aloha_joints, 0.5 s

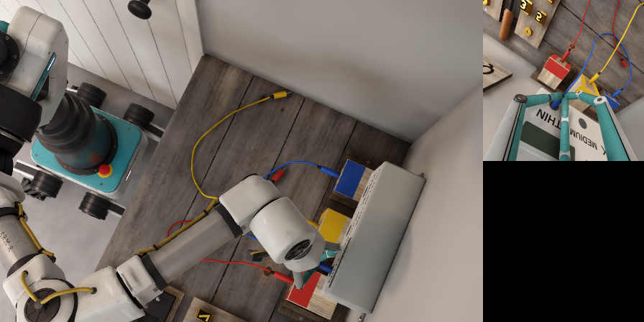R joints 129 29 -107 92 102 -79 -34, 719 -102 241, 29 1 -96, -7 100 -1, 1, tips 0 -9 198, 7 4 200, 0 4 196. Torso joints 236. Base. Camera 611 -213 1508, -8 18 -98, 92 40 0
[2.260, 0.498, -1.863, 1.602, 1.786, -1.385, -0.592, 0.01, 0.000, -0.009, 0.198, 0.007, 0.004, 0.200, 0.000, 0.004, 0.196, 0.236, 0.000, 0.000, 0.000]

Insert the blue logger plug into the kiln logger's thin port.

[2.264, 0.512, -1.865, 1.637, 1.764, -1.372, -0.570, 0.07, 0.000, 0.005, 0.193, -0.015, -0.009, 0.189, 0.009, -0.005, 0.190, 0.236, 0.000, 0.000, 0.000]
